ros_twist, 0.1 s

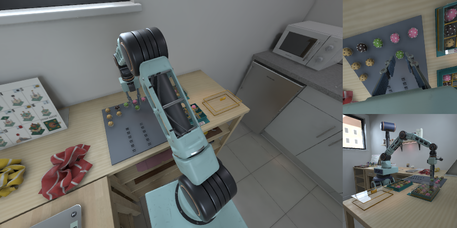R 618 111 69, 1 -1 -100, 10 -100 1, 34. Base. Camera -7 107 626, 62 -23 -75, -35 -93 0

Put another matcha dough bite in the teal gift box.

twist: {linear: {x: 0.005, y: -0.001, z: -0.026}, angular: {x: 0.00, y: 0.00, z: 0.00}}
gripper: {position: 0.034}
cmd_vel: {linear: {x: 0.000, y: 0.000}, angular: {z: 0.00}}
